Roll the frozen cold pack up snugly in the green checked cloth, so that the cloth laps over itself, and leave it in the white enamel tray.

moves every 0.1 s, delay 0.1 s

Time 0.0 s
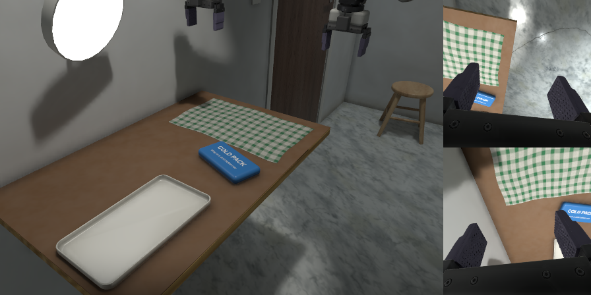C531 R488562533500600500580500440094e547515589 L588574504500600500580500440094e658529546

hold
R500502500 L500502500
R500507500e500507500 L500507500e500507500
R500514500e500515500 L500515500e500515500
R500521501e500521500 L500521501e500521500
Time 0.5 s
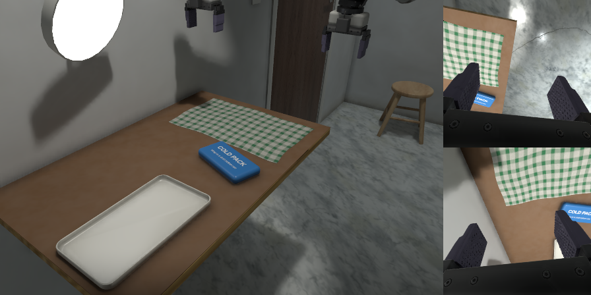C531 R488564532500600500580500440094e547516589 L588576504500600500580500440094e658530546

R500526500e500522501 L500526501e500522501
R500526500e500522501 L500525500e500522501
R500524500e500521500 L500524500e500521500
R500520500e500521500 L500520499e500521500
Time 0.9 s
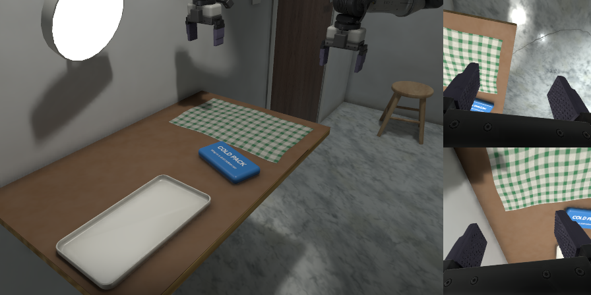C531 R488575533500600500580500440094e546525589 L588586504500600500580500440094e658539546

R500521500e500521500 L500521500e500521500
R500521500e500521500 L500521500e500521500
R500521500e500521500 L500521501e500521500
R500520500e500521500 L500520500e500521500
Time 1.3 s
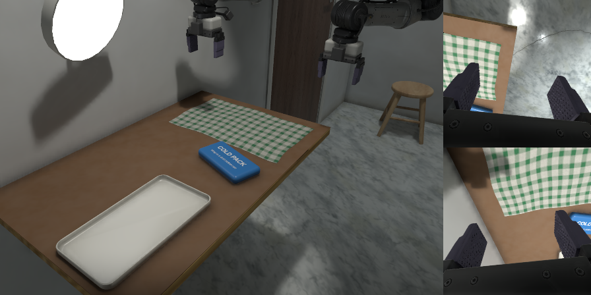C531 R488584533500600500580500440094e546534589 L588595504500600500580500440094e658548546

R500520500e500521500 L500520500e500521500
R500520500e500521500 L500520500e500521500
R500518500e500521500 L500518500e500521500
R500513500e501520499 L500513500e500520499
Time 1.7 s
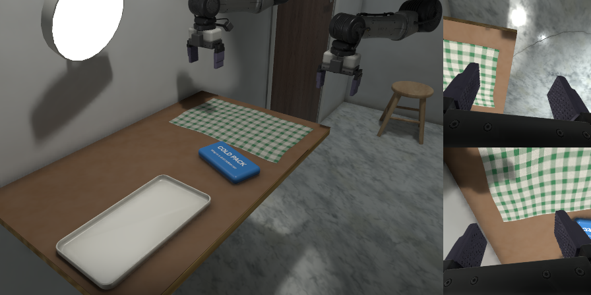C531 R488593533500600500580500440094e546543589 L588604504500600500580500440094e658557546

R500506500 L500506500
hold
hold
hold
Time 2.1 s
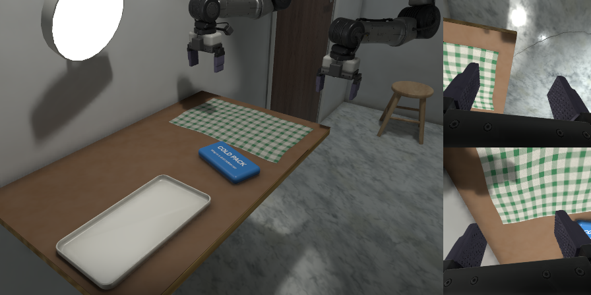C531 R488595532500600500580500440094e547548589 L588606504500600500580500440094e658562546

hold
hold
L501501499
L503501499498502500500
L507502498496504500500e512499495
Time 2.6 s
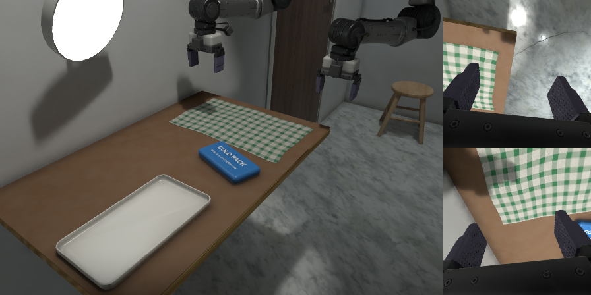C531 R488595533500600500580500440094e547548589 L588606504500600500580500440094e658562546

L511504498494506499500e520498491
L515506498492507499500e526496488
L519507500491510500500e532494487
L523508503491512500500e538491486
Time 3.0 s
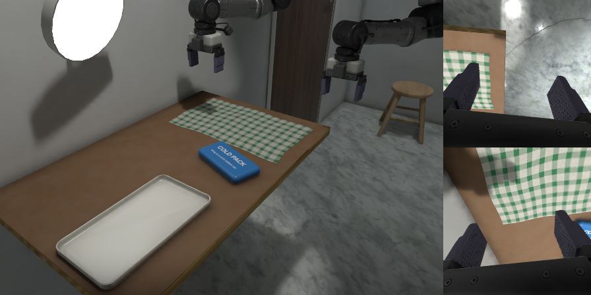C531 R488595533500600500580500440094e547548589 L593608503500599490574493433094e666561543

L527510507492514499500e541488484
L531512512493516499500e544485483
L536513518494517499500e547481483
L543513524496518499500e548476483
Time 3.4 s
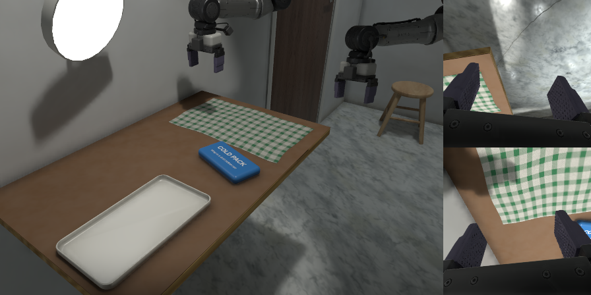C531 R488595533500600500580500440094e547548589 L605613507498598478558484420094e683556536

L548513529499518498500e548472483
L552512533502518498500e546469483
L556510536505517497500e543467485
L558507537507515497500e539465486
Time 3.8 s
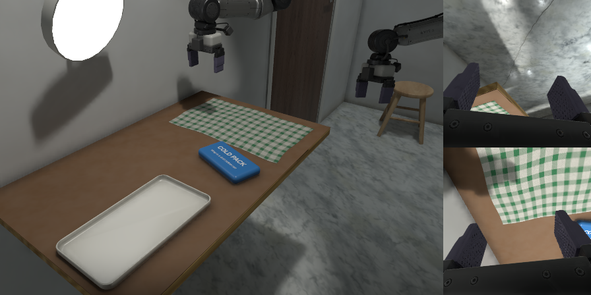C531 R488595533500600500580500440094e547548589 L626618520494598479534482408094e703545529

L558503537507513497500e534465487
L556500536508511497500e530466489
L552497533508509496500e525468491
L545495528508506497500e519472492
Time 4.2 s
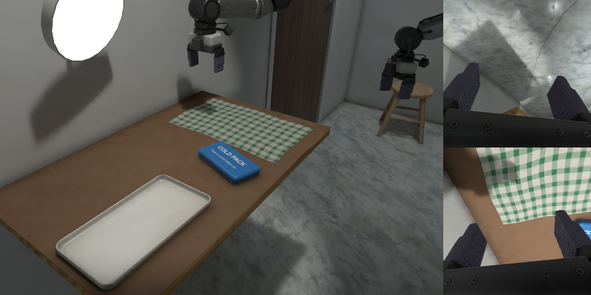C531 R488595533500600500580500440094e547548589 L651619535496599490516491402094e718530524

L537494523507504497500e515477493
L528494517506503498500e511482495
L517496511504502498500
L507498505
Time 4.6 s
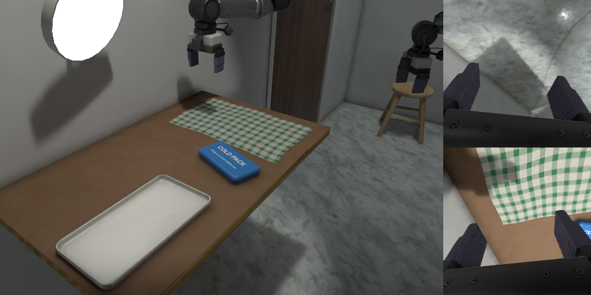C531 R488595533500600500580500440094e547548589 L665616544499600499510499401094e725520521

hold
hold
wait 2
R499501501500500501500
R499504505501500503500
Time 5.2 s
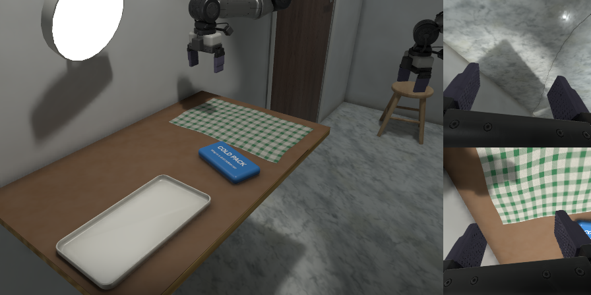C531 R488595533500600500580500440094e547548589 L666616545500600500510500400094e725519521

R498508510502500505500e502507511
R498511514503500508500e502510517
R498513517503500510500e504513522
R500516521504500512500e507516527
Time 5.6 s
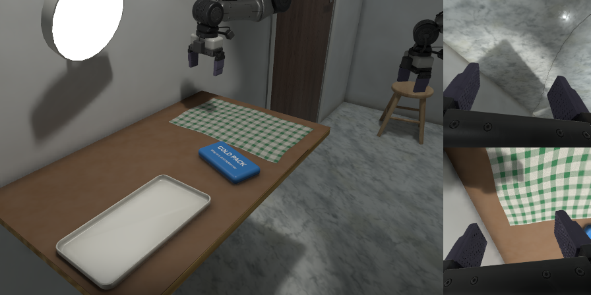C531 R487598537491600503580509440094e548551593 L666616545500600500510500400094e725519521

R503518524504498514500e508518533
R508519525503496516500e510518539
R513521525502494516500e512517544
R521522525501492516500e514516548
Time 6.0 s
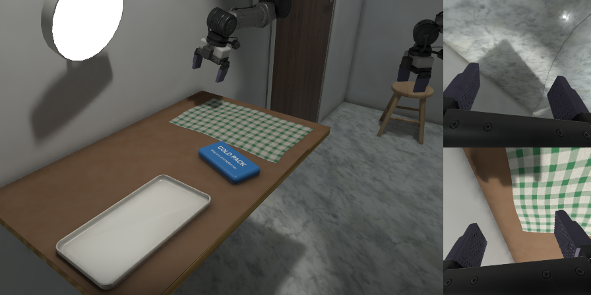C531 R489606547470595507578529444094e551558607 L666616545500600500510500400094e725519521

R531523525500490515500e515514553
R543523524498487513500e517511557
R554523525496485510500e518507560
R566522526495483507500e519503563
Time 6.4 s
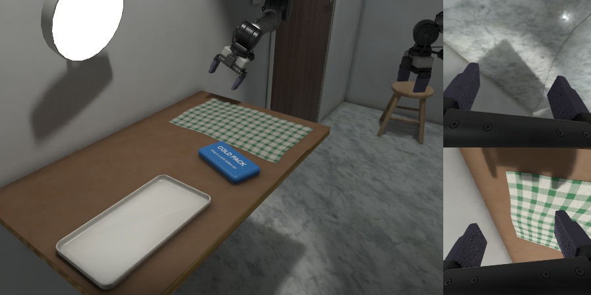C531 R504615557450587500578545457094e558564629 L666616545500600500510500400094e725519521

R577521529493482503500e518498564
R588518532492481499500e518493564
R596513536492481494500e518488562
R602507541492482490500e517484560
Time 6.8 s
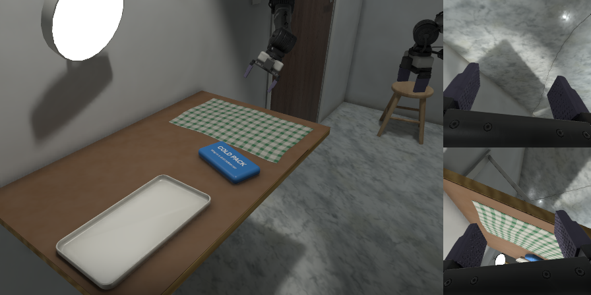C531 R538623570451584477586544474094e566563655 L666616545500600500510500400094e725519521

R608502548494483487500e517480557
R613501559503483486500e521479548
R614502569514483487500e526480538
R608499573520482489500e528481529
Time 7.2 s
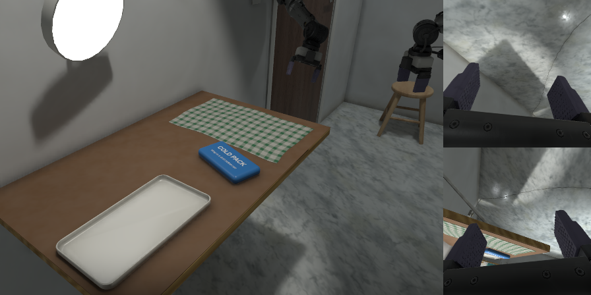C531 R585624592474591467596526496094e574555679 L666616545500600500510500400094e725519521

R596491571520482491500e526482523
R581485564518484492500e523483519 L500500500
R567482555516486493500e520485516
R553482545513487494500e517487512
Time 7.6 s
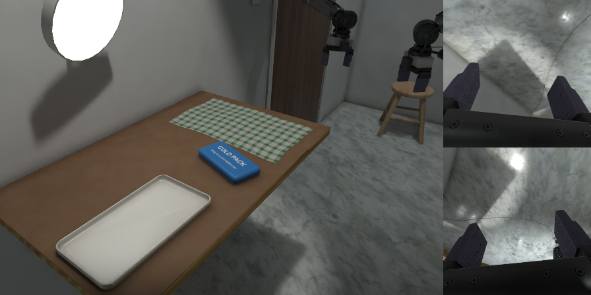C531 R624620620493599488596510525094e585547690 L666616545500600500510500400094e725519521

R539484534509490495500e512489509
R526488523506493497500e508492506
R513493512504496498500
R505498504
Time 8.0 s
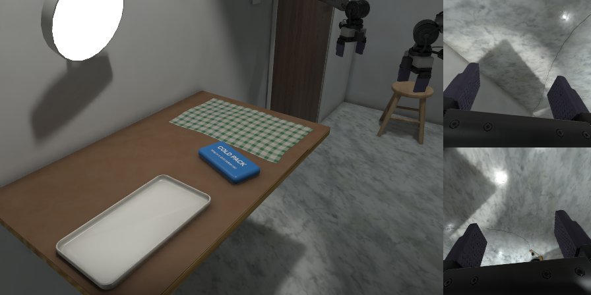C531 R640613633500600499592501538094e591542694 L666616545500600500510500400094e725519521

R500500501
hold
hold
B501500499
B504500495
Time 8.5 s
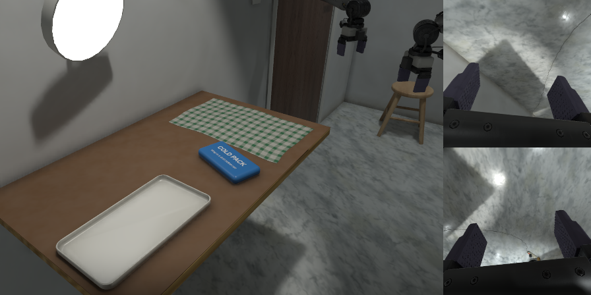C531 R640613634500600500592500539094e591542695 L666616545500600500510500400094e725519521

B510500486
B517500476
B525501466
B532502458
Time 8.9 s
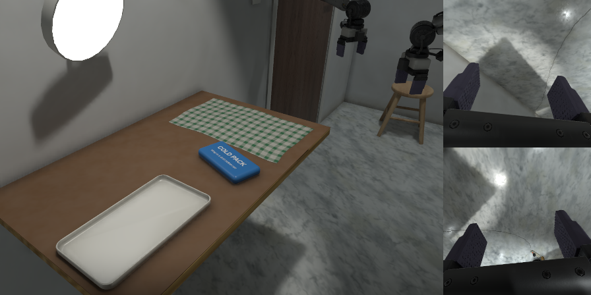C531 R638613629500600500594500534094e592542693 L660616539500600500505500400094e720519514

B539502450
B545504442
B551508434
B556511429
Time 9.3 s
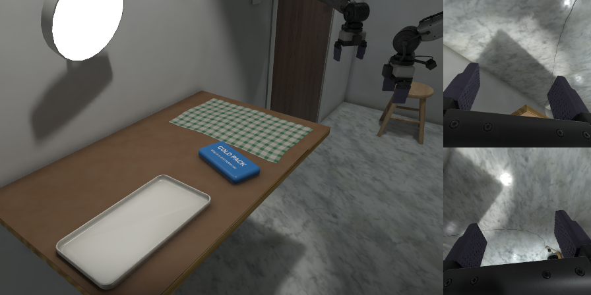C531 R630613609500600500599500516094e596542679 L635616516500600500487500401094e687519479

B560514425
R498500500 B562519421
B563523418
B563527417
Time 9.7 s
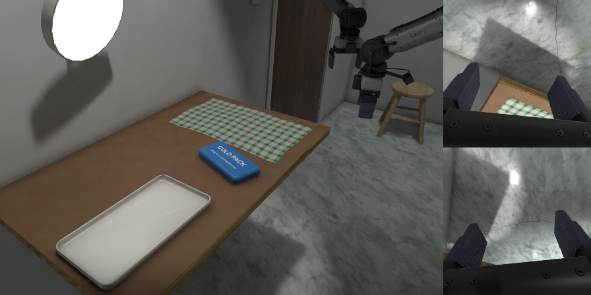C531 R619613584500600500600500496094e599542663 L605616492500600500467500406094e655519450

B562532417
B560535418
B556537420
B550538423
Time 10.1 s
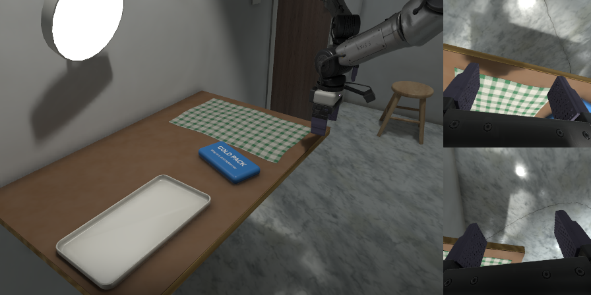C531 R603613553500600500596500472094e603542635 L567616467500600500445500416094e605519415

B544538427
B538538432
B533536438
B528532446
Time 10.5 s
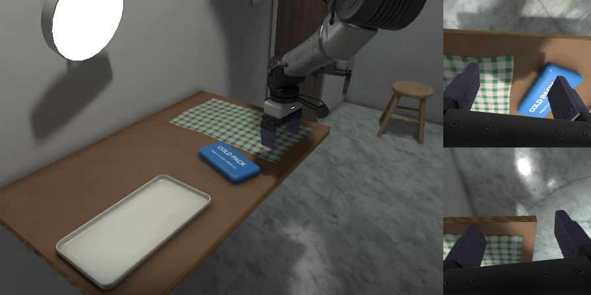C531 R589613527500600500588500453094e605542606 L536616450500600500429500430094e560519391

B521528454
B516523463
B512517472
B507511481
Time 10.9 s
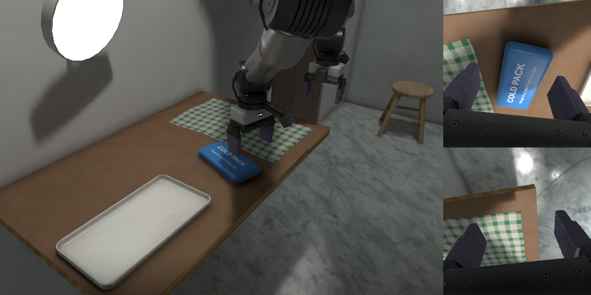C531 R580613511500600500581499442094e606542587 L518616442500600500420500439094e530519380

B503506490
hold
hold
hold
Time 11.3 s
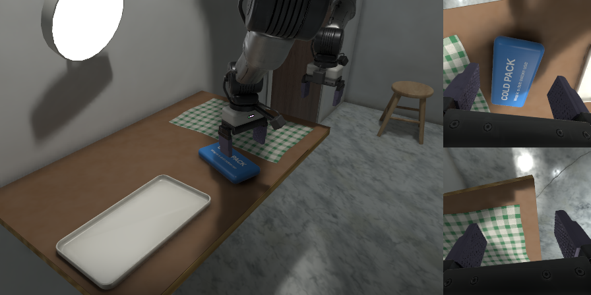C531 R578613509500600500580500440094e606542581 L514616441500600500419500442094e523519378

hold
hold
hold
L495505506
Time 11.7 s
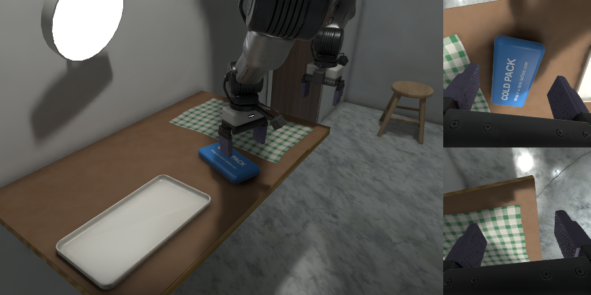C531 R578613509500600500580500440094e606542582 L514616441500600500419500442094e523519378

L489510513
L483516521
L481520524
L484522520500501500500
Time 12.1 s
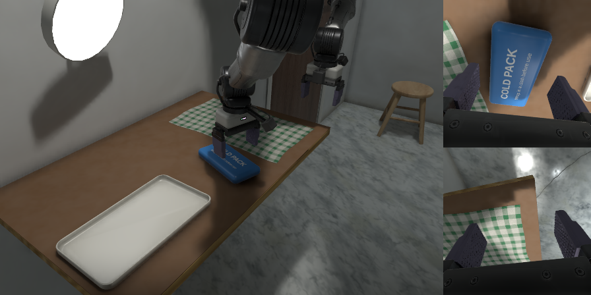C531 R578613509500600500580500440094e606542582 L509621448500600500419500442094e522524382

L488522514
L493522508
L497522504
L500520501
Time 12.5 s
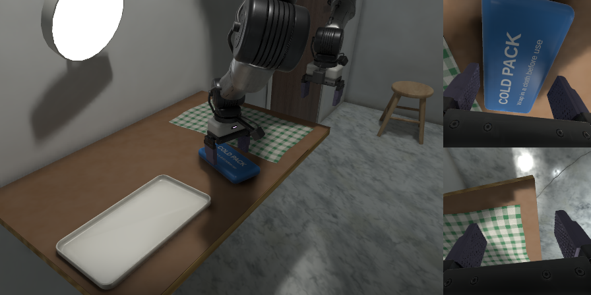C531 R578613509500600500580500440094e606542582 L505630453500600500418500442094e520534390

L501516500500500501460
L500511499500500501460
L500504500500500500460
L499501499500500500460
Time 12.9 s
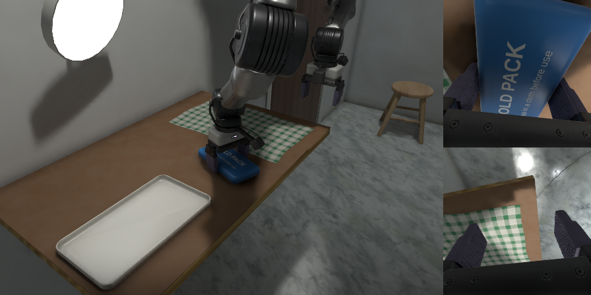C531 R578613509500600500580500440094e606542582 L505636453500600500418500442091e521537393

L499501499500500500490
L499501499500500500490
L500501499500500500490
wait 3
L500490499
L501479501500501500500
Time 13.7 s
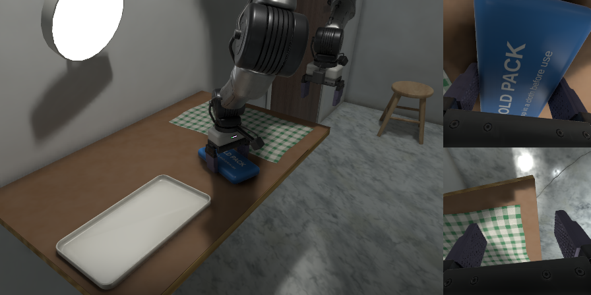C531 R578613509500600500580500440094e606542582 L505636453500600500418500442091e521537393

R500500499 L503471509500506500500
L507471520500514500500
R499500500 L512481533500523500500
L517492543500529500500e489520522
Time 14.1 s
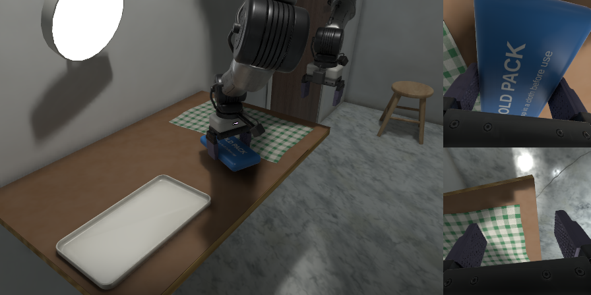C531 R578613508500600500580500440094e606542582 L506626457500600500413500451091e520534390

L518499548500532500500e487525530
R500501500 L518499548500533500500
L518499546500532500500
L518499545500531500500
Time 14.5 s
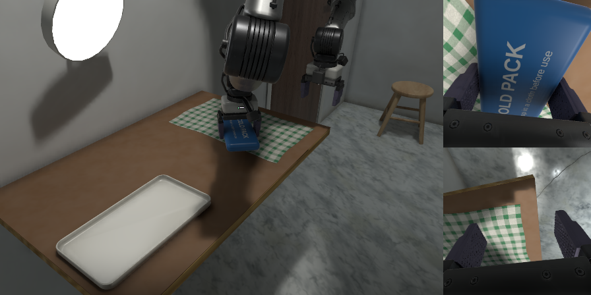C531 R578613509500600500580500440094e606542581 L514624476500600500400500494091e515544402

R499500499 L518499547500532500500
L518499546500532499500
L515502540500529500500
L511506531501524500500
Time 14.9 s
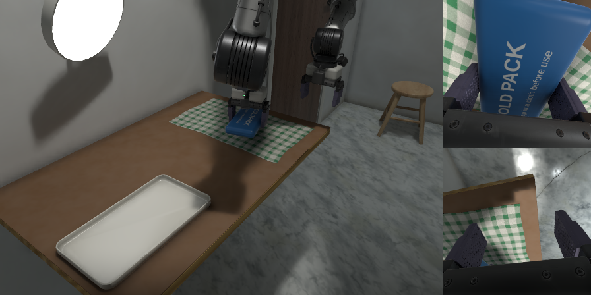C531 R578613508500600500580500440094e606542581 L522625495500600500409500540091e511553418

L508514519501514500500
L504521509500505500500e498505517
L502522503
L499518501
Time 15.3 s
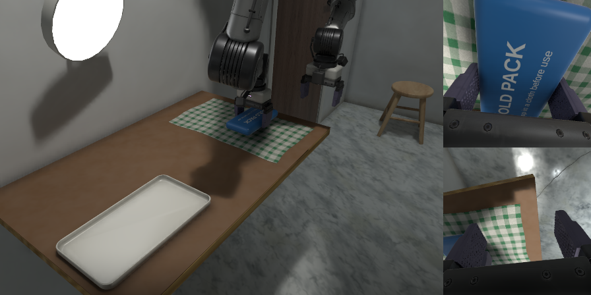C531 R578613508500600500580500440094e606542581 L526631504500600500420500560091e508557429

L500511500
hold
hold
L500500499500500500500
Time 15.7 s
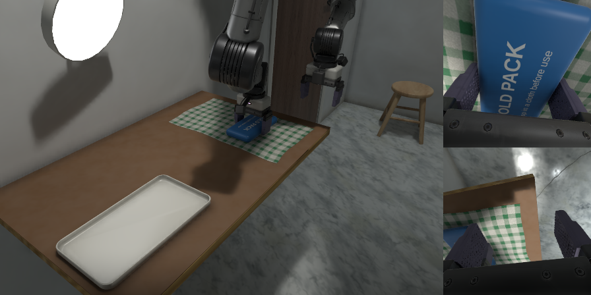C531 R578613508500600500580500440094e606542581 L526636505500600500420500560091e509558431

hold
L500501499500500500510
R500500499
R499501499500501500460 L500499499
R497504498500501500460 L500492499
R495507497500500500460 L500482499500500500490
R493510495 L502473493500500500460
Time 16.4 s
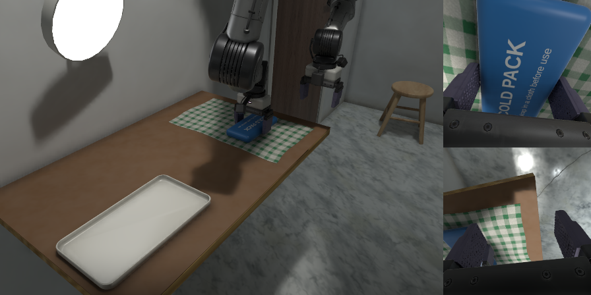C531 R577614508500600500579500439092e606543580 L526634505500600500420500560094e509557431

R491513494500500500460 L505471485500500500460
R489516491500500501460 L510482470500500500460
R488518490500500501464 L515496459
R489519492 L517503452500500500460
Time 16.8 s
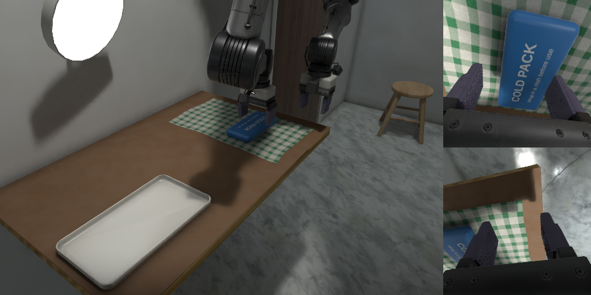C531 R573620505500600500579500439056e602545577 L528624496500600500420500560082e509554422

R491519493 L518503452500500500460
R494517496 L517503452500501500465
R495515497 L516503454e507480468
R498515499 L515506459
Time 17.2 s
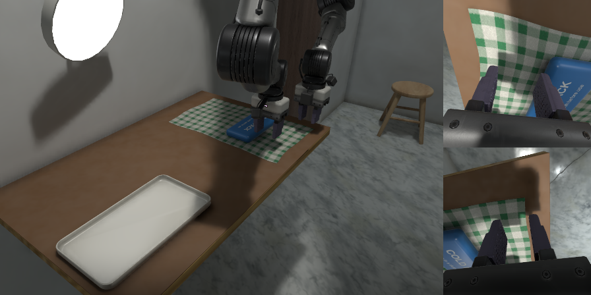C531 R570628502499600500579500439033e597549572 L535626475500600500421500561046e513546406

R498516500 L512511468
R499516500 L508518480
R500515500 L503523491
R500512501 L500522498
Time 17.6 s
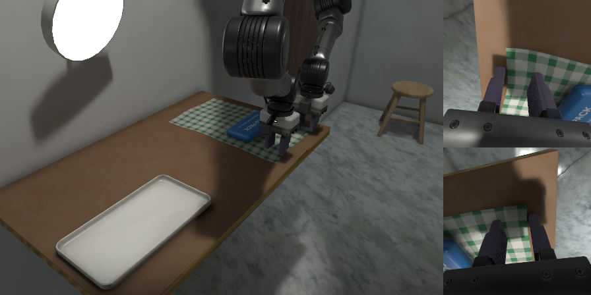C531 R569635502499600500579500439033e594551570 L540632463500600500421500561033e516541398

R500508501 L500518500
R500504500 L500510500
hold
L500504500
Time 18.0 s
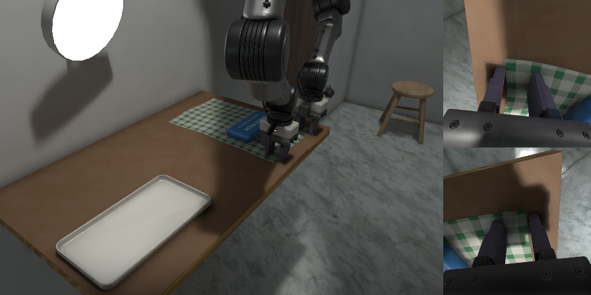C531 R569637502499600500579501439034e593551569 L540637463500600500421500561033e517543401

hold
R500503501500500500490 L500504500500500500490
R499503502 L498503501
R497502503499500499490 L497502502500500499490
R496501504 L495501503
R496501503499500500490 L494501504500500500490
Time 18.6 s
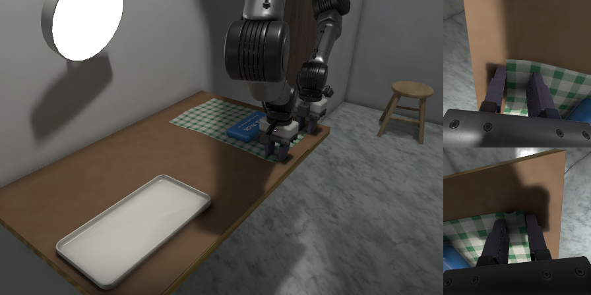C531 R568637503500600501579501439024e593552570 L539637464500600500421500561027e517543401

R497502503500500500490 L496501502500500500490
R497502503500500500492 L495501503500500500490
R496502503500500500493 L495501503500500500491
R497502503 L496502503500500500493
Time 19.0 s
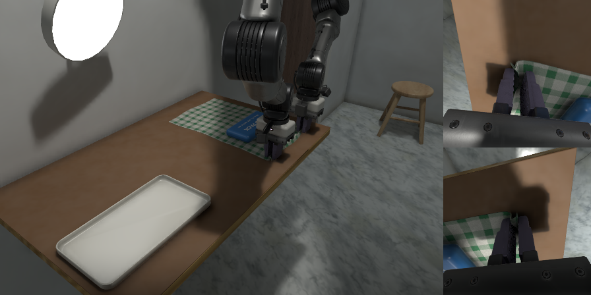C531 R567637504499600501579501439006e593552570 L537637465500600500421500561010e516544401

hold
L498501501
hold
hold
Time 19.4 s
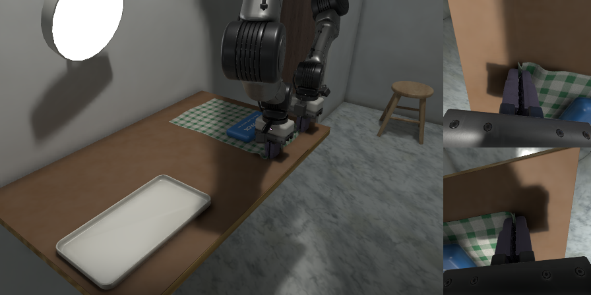C531 R566637504500600500579501439003e592552571 L537637465500600500421500561003e515544402

R498491504 L496491503
R495480507499499499500 L493479505
R489469510498499497500 L487468510499499499495
R482464515496499496500 L481464514497499496500
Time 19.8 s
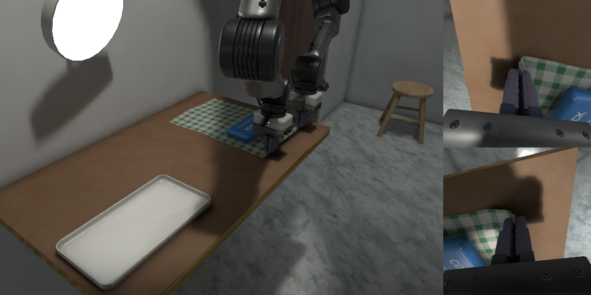C531 R564629506501600499580498439003e595551575 L534629467501600499420501560003e513542400

R473467521495500493500 L472467520495500493500
R467474526493500490500 L466474526493500490500
R463486528491500488500 L462486528490500488500
R462498529490500487500 L462497528489500487500
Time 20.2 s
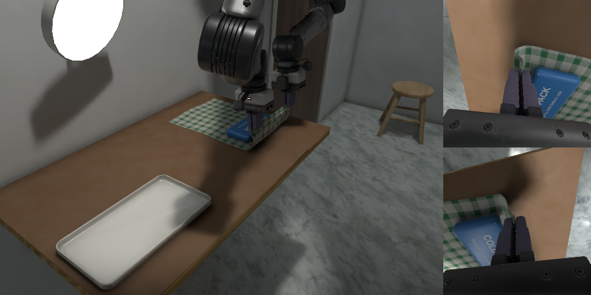C531 R553618514512599490579485440003e593551583 L523618476512599492421514560003e505542403

R467507526491500487500 L468507525490500487500
R474513519491500488500 L475513520491500488500
R482517514492500489500 L481517514492500489500
R485518511493500490500 L485518511493500490500
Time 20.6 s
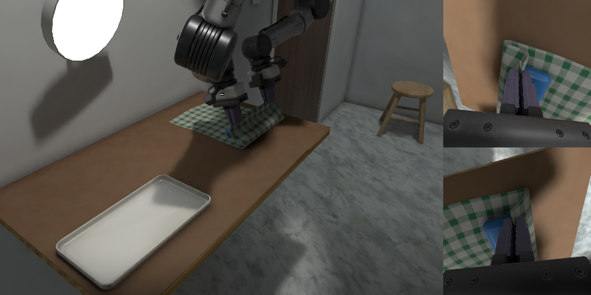C531 R540622524529593477574463444003e582556591 L511622485529593477426537556003e494547419

R488515509494500491500 L488515509494500492500
R492512506495500493513 L492512506495500494513
R496507503 L496507503497500496500
R499502501
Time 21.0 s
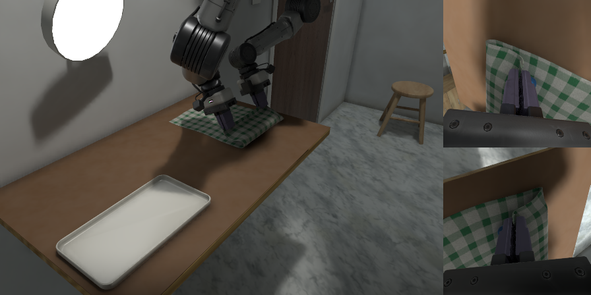C531 R536628528540587470569450448003e574558593 L506628489539587470431549552003e491550429

hold
hold
hold
R499499501500500500517 L499499500500500501517
